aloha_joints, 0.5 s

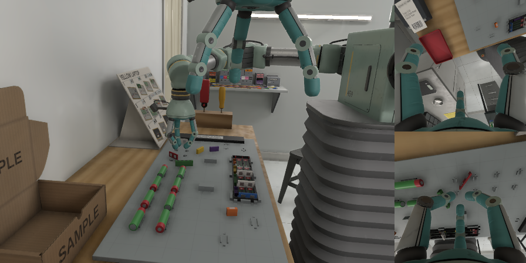R joints 91 18 -101 71 -114 96 -29, 590 -97 67, -1 0 -100, -61 -80 0, 23, tips 0 -19 147, 17 9 147, -17 10 146. L joints 136 63 -112 94 -121 138 -103, 424 424 334, 0 0 -100, 17 -99 0, 142, tips 0 82 147, 71 -41 147, -71 -41 147. Torso joints 384. Base. Camera 450 828 376, 9 -96 -27, -99 -10 3
[2.376, 1.104, -1.958, 1.648, -2.119, 2.412, -1.789, 1.00, 0.000, 0.082, 0.147, 0.071, -0.041, 0.147, -0.071, -0.041, 0.147, 1.593, 0.310, -1.766, 1.243, -1.992, 1.674, -0.505, 0.16, 0.000, -0.019, 0.147, 0.017, 0.009, 0.147, -0.017, 0.010, 0.146, 0.384, 0.000, 0.000, 0.000]

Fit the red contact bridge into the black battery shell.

[2.377, 1.105, -1.958, 1.649, -2.120, 2.413, -1.790, 1.00, 0.000, 0.082, 0.147, 0.071, -0.041, 0.147, -0.071, -0.041, 0.147, 1.582, 0.302, -1.772, 1.144, -1.989, 1.665, -0.527, 0.16, 0.000, -0.019, 0.147, 0.017, 0.009, 0.147, -0.017, 0.010, 0.146, 0.384, 0.000, 0.000, 0.000]
